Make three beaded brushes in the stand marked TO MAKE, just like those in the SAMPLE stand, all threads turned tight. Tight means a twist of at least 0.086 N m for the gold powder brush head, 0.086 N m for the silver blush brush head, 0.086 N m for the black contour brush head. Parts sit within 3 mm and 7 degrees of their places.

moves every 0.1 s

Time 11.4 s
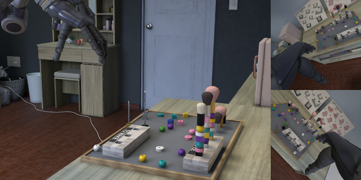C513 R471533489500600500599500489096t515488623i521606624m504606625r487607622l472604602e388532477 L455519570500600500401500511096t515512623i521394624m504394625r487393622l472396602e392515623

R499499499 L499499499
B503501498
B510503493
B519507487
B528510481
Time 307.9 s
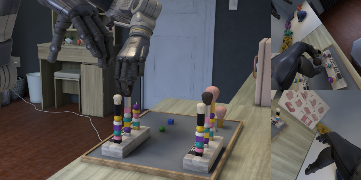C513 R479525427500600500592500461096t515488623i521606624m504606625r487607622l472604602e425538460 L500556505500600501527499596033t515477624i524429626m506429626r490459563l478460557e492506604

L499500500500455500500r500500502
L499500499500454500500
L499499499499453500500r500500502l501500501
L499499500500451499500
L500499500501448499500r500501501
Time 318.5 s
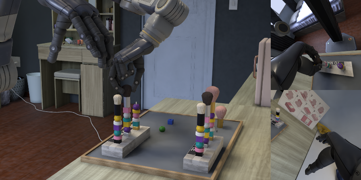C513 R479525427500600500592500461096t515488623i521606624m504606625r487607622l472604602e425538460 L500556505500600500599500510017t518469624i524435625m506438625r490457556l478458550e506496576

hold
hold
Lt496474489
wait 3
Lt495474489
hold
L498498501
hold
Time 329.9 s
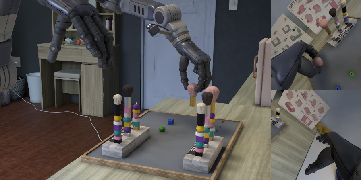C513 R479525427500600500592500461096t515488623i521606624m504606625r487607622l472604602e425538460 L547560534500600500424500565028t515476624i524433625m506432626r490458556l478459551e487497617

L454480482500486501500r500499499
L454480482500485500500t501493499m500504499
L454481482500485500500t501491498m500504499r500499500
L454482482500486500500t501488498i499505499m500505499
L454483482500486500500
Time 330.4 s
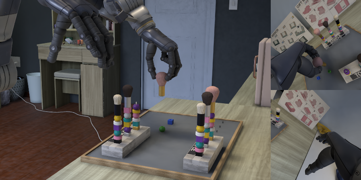C513 R479525427500600500592500461096t515488623i521606624m504606625r487607622l472604602e425538460 L525551526501600500411501545028t515476624i523433625m506432625r490457556l478459551e484504615

L455486482500487501500t501489498e512513474
L459490484500489501500t500490498e514511472
L469496488500493501500t500492498
L481503493501497500500i500505499m500504499
L491505497t500493499i500504499
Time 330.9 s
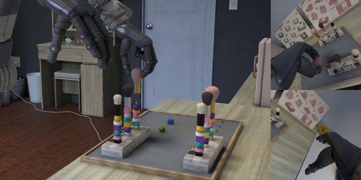C513 R479525427500600500592500461096t515488623i521606624m504606625r487607622l472604602e425538460 L507548518501600500404501529028t515476624i524433626m506432626r490457556l478459551e488510604

L496503499500500501500
hold
hold
Lt501493498i499503499
Lt501494499m500503499r500500501
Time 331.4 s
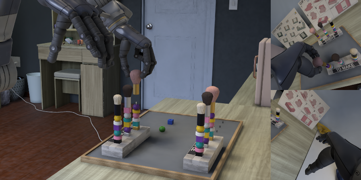C513 R479525427500600500592500461096t515488623i521606624m504606625r487607622l472604602e425538460 L506548518500600500404500529029t515476624i524433625m506432626r490457556l478459551e488511603

L499500501l500500501
Lt500492498i499504499m500504498
L499500501t500490498
Li500505499r500500499l500500499
L499500500t501489498m500505499
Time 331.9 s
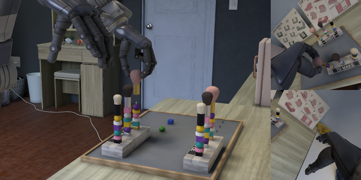C513 R479525427500600500592500461096t515488623i521606624m504606625r487607622l472604602e425538460 L506548519500600500404500529028t515476624i524433625m506432625r490457557l478459552e488511604

Lt501488498i499506499
L499503500t501487497m500506498
L499508500t501489498
L499511500
L498511499t500491498i500505499m500505499
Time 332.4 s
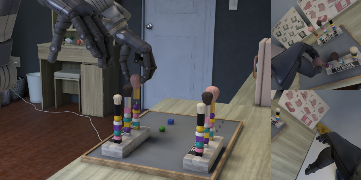C513 R479525427500600500592500461096t515488623i521606624m504606625r487607622l472604602e425538460 L506552518499600500404500529028t515476624i523433625m506433625r490457556l478459551e487512604

L498509500t500492498m500504499
L499507500
L499505500t501493499i499504499
hold
Ll501500501
hold
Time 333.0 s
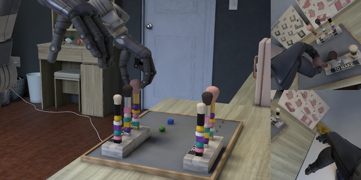C513 R479525427500600500592500461096t515488623i521606624m504606625r487607622l472604602e425538460 L506555518500600500404500529028t515476624i523433625m506432625r490457556l478459551e486513604

hold
Le496505499
Le485517497
Lm500503499r500500501e475527495
Le471530492
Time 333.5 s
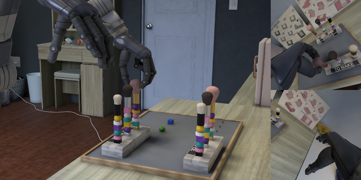C513 R479525427500600500592500461096t515488623i521606624m504606625r487607622l472604602e424538461 L506555518500600500404500529028t515476624i523433625m506432625r490457557l478459552e480520603

Le470529490
Le470527488
Le469525486
Le469523484
Le469521482
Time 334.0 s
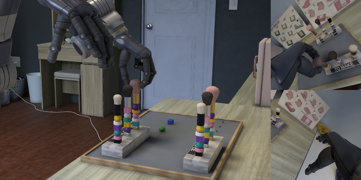C513 R479525427500600500592500461096t515488623i521606624m504606625r487607622l472604602e424538461 L506555518500600500404500529028t515476624i523433625m506432625r490457557l478459552e463534597

Le469519480
L499500501e470516479
Le480510485
hold
hold
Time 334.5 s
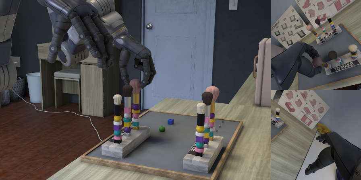C513 R479525427500600500592500461096t515488623i521606624m504606625r487607622l472604602e425538460 L506555518500600500404500529028t515476624i523433625m506432625r490457557l478459552e451541588

hold
hold
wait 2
L499501501t501489498i499505499m500505499l500500501
L500502501500502500500t501485496i499507498m500506498l501500500
L499502501500512500500r500500499l500500499
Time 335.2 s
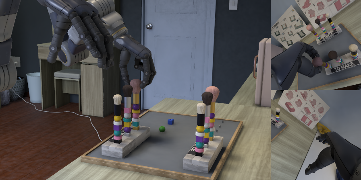C513 R479525427500600500592500461096t515488623i521606624m504606625r487607622l472604602e425538460 L506555518500600500405500530027t515475624i523433625m506433625r490457557l478459552e451541589

L499501501500524500500t501485496i499508498m500508498
L499501501500537500500
L499501501500548500500t501486497
L499502501500554500500
L500501501500555501500
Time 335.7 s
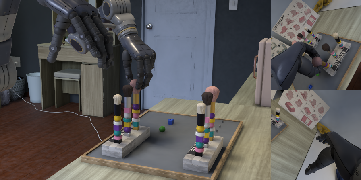C513 R479525427500600500592500461096t515488623i521606624m504606625r487607622l472604602e425538460 L506556518500600501449499586025t516474624i523434625m506434625r490457556l478459551e461529607

L500500501500555501500
L500499500499556500500
L499499499499556500500
L499499499499556501500
L499499499499556501500
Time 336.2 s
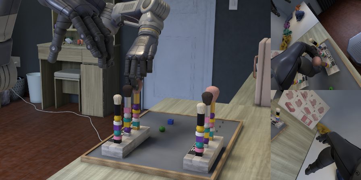C513 R480525427500600500592500461096t515488623i521606624m504606625r487607622l472604602e425538460 L506556519500600501538499592025t516474624i523434625m506434625r490457556l478459551e485513606

L499499499499555500500
L499498499499545500500e530480466
L499498499500533500500
L498499500500518500500
L498499501500506500500
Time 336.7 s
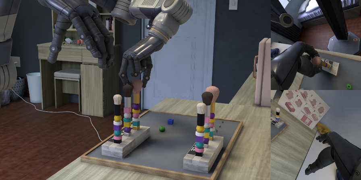C513 R479525427500600500592500461096t515488623i521606624m504606625r487607622l472604602e424538461 L506556518500600500594500534025t516474624i523434625m506434626r490457556l478459551e498505591

hold
hold
L499500500500498500500t500489498i499506499m500506498
L499500500500495500500t500496499i500502499m500502499
L499499500500488500500t500501500i500499500m500499500
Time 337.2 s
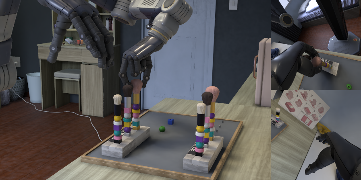C513 R479525427500600500592500461096t515488623i521606624m504606625r487607622l472604602e424538461 L506556518500600500593500536026t516474624i523434625m506434626r490457556l478459551e498505592

L499499500500478500500t500502500i500498500m500498500
L498500501500464500500t500503500i500497500m500497500e479513528
L498500501500451499500t500504500i500496500m500496500
L499499501500446499500t500505500i500495500m500494500r500501504l500501503
L499499501500445500500t500503500i500496500e459520528
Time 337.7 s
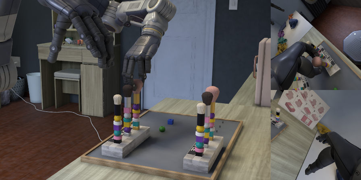C513 R479525427500600500592500461096t515488623i521606624m504606625r487607622l472604602e424538460 L506556519501600500546499589036t515479624i523429625m506428626r490458557l478459552e484513606

L498500500500444500500i500497500l501503504
L498500499500444500500r500503504l501501505
L499499499500445500500r500502504
L499499499500445500500
L500499500500444499500r500500502l500500502
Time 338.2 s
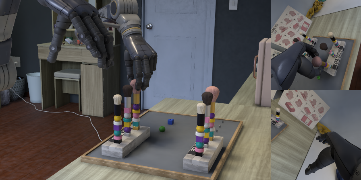C513 R479525427500600500592500461096t515488623i521606624m504606625r487607622l472604602e424538461 L506556518500600500447500585040t515481624i523426625m506425626r490461564l479461558e463527609

L500499500500444499500m500500499r500500502
L500500500501448500500
L499501500501453500500r500499501
L498502502501459500500
L497502502502466501500e510505471
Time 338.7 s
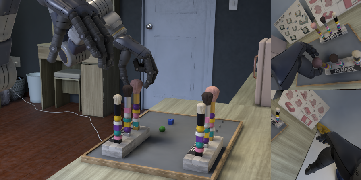C513 R479525427500600500592500461096t515488623i521606624m504606625r487607622l472604602e424538461 L507555518501600499400501509040t515481624i523426625m506425625r490460566l478461560e452541585

L498502502502477501500
L499501501501489500500
hold
hold
hold
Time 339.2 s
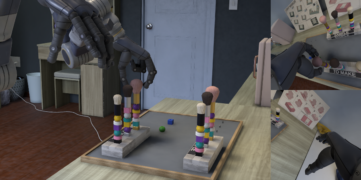C513 R479525427500600500592500461096t515488623i521606624m504606625r487607622l472604602e424538461 L506556518500600500401500487040t515481624i523426625m506425625r490460566l478461560e456541580

hold
Lt500496500i500504500m500504500
Lt500495500
L499499501i500504500m500504500
Lt500496500i500504500m500504500
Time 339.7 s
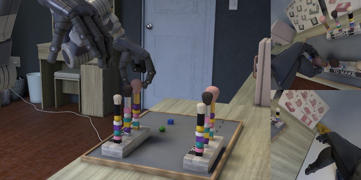C513 R479525427500600500592500461096t515488623i521606624m504606625r487607622l472604602e424538461 L506556518500600500401500487031t515476624i523430625m506430625r490460566l478461560e456541580

Lt500497500i500504500m500504500
Lt499500500i500505500m500504500
Lt500498500i500501500m500501500
Lt500492498i500502499m500502499r500500499l500500499
Lt501485497i499504499m500504499r500500497l501500497
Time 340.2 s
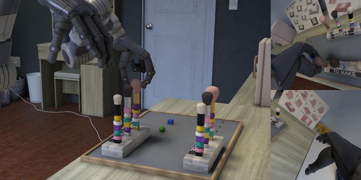C513 R479525427500600500592500461096t515488623i521606624m504606625r487607622l472604602e424538461 L506556518500600500401500487028t515475624i524432625m506432625r490460565l478461559e456541580

Lt501485496i499506498m500505498
L499500500500502500500i499507499m500507498r500500497l501499497
L499500501500512500500t501487497i499508498m500508497r500500497l501500497
L499499501500523500500l500500498e484502514
L499499500500531500500r500500497l500500498e493496526
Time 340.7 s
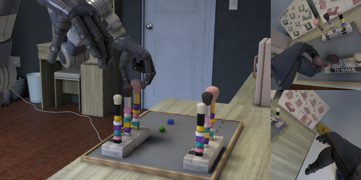C513 R479525427500600500592500461096t515488623i521606624m504606625r487607622l472604602e424538461 L506556518500600501401500511026t515474624i524433625m506432625r491460561l479461555e452542583

L499499501500536500500e504489537
L499499501499539500500m500507498r499500497l500499498
L499500501499545500500
L499500501500550500500
L499500501500553501500r500499499l500499498
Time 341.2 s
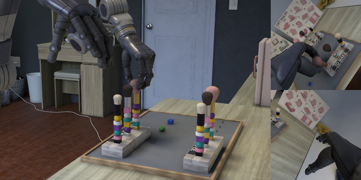C513 R479525427500600500592500461096t515488623i521606624m504606625r487607622l472604602e424538461 L506556519500600501441499581026t515474624i524433625m506433625r490460558l478460552e459531605

L500500500500553501500
L500499500499554501500
L500499500499555501500r500499499
L500499499499556500500
L500499498499556500500
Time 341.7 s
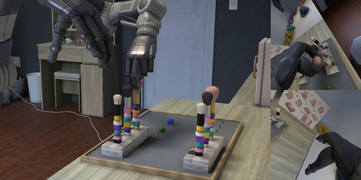C513 R480525427500600500592500461096t515488623i521606624m504606625r487607622l472604602e424538461 L506556519500600501529499596025t515473624i524433625m506433625r490459556l478459551e481513610

L499499498499556500500r500498499l500499500
L499498499500555500500
L499498499500545500500e533476466
L498498499500533500500
L498499500500518500500
